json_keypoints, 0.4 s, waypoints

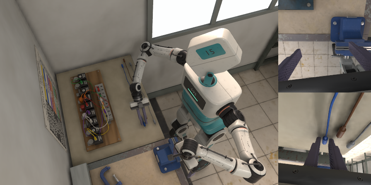R 413 -115 19, 11 70 -71, -99 15 -1, 21. L 399 300 281, 0 0 -100, 0 -100 0, 128. Base. Camera 742 540 1576, -22 -48 -85, -89 45 -2
{"right": {"points": [399.3, -198.2, 104.4, 433.3, -117.7, 19.5, 392.4, -111.3, 19.3]}, "left": {"points": [399.3, 299.9, 400.6, 399.4, 225.9, 280.6, 399.3, 373.9, 280.7]}, "base": [0.0, 0.0, 0.000]}

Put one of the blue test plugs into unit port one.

{"right": {"points": [399.0, -198.8, 102.3, 422.7, -116.8, 17.3, 402.6, -113.7, 17.2]}, "left": {"points": [399.3, 300.0, 400.6, 399.3, 226.0, 280.6, 399.3, 374.0, 280.6]}}
